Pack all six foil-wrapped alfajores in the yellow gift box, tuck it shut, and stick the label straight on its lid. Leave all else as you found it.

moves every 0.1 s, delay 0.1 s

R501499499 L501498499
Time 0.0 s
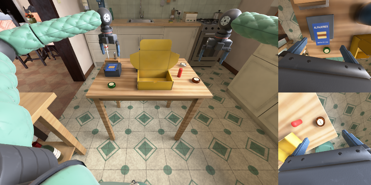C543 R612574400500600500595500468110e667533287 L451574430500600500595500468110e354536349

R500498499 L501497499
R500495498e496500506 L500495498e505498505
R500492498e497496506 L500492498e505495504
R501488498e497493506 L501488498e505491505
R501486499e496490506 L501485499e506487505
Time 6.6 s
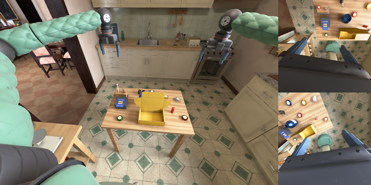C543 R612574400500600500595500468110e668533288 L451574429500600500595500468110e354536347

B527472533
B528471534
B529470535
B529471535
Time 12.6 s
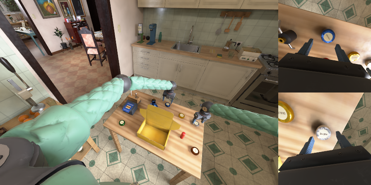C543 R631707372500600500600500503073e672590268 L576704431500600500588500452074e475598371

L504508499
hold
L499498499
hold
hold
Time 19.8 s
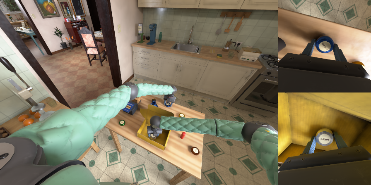C543 R529714346499600500600501503073e637615299 L579715431500600500588500452057e483606365

hold
L498497499500500499497
hold
R498497499 L498496499500500500497
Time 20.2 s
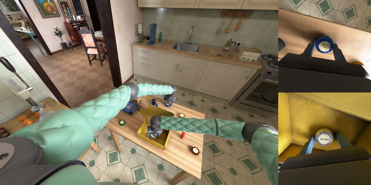C543 R529714346499600500600501503073e637615299 L578715432500600500588500452056e482606366

R499487499 L499488498500500500497e513497497
R501475498 L499478497500500500497
R506463492e512481501 L499463495
R511456484e519476497 L498454489500500500497
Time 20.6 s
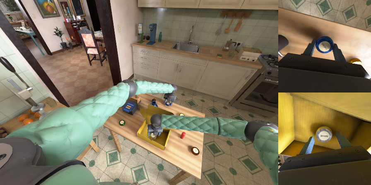C543 R531703343500600500600500503073e640610298 L578705430500600500588500452055e478599369

R519455477500499500500 L497448483500501500500
R526460471500497499500 L496448478500503500500
R533467470500494499500 L495449474500505500500e481477510
R538471472500492500500 L494451471500507500500e485475510
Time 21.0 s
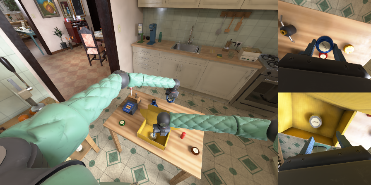C543 R543687332500600501600500509073e654599290 L577683420500600501585500447055e466587377

R544475475499490500500 L494453468499509500500e485476508
R547478481499488500500 L492456466499511500500e483481506
R549481492499489499500 L490457464499512500500e482482505
R551483503500491499500 L488458462499513500500e485479505
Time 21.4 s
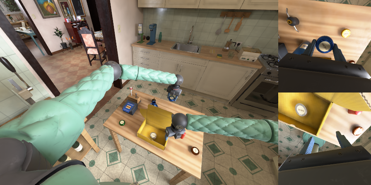C542 R561679326500600500597500523073e670587275 L574667408500600501577500436055e454575381

R551487513500494500500 L487461459499514500500
R550490521 L485463458500514500500
R547493529e510483486 L484466456500514500500
R543497533 L483469456499515500500
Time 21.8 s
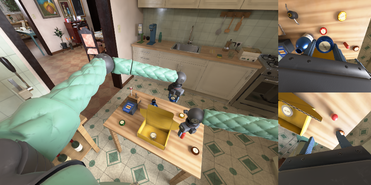C542 R583675334499600500596501528073e678578263 L568652391501600501563501422055e445566383

R540500539500500499500 L480471455499515501500e486487501
R536504540 L479474454499515501500e486486501
R532507543e493502515 L478478452499515500500e487489500
R528510546e488505522 L477481449499515500500
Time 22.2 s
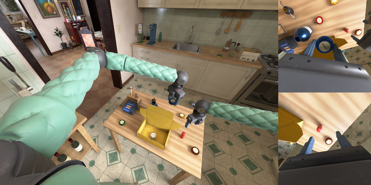C542 R601677354499600500596501528073e678576263 L558640369500600500541500409055e436558383

R521513549e483506530 L476484450500515500500
R515521547e480514533 L475492450500514500500
R509524547e476518536 L474499451499513500500
R503528546e472521538 L474509452499513501500
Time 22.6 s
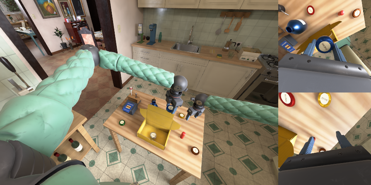C542 R608685373499600500596501528073e672579275 L549638351501600501524500403055e430556383

R498531543 L477523458499512501500
R495531539 L482534467500510500500
R493530532 L486545477500509500500
R493527524 L491551486500508500500
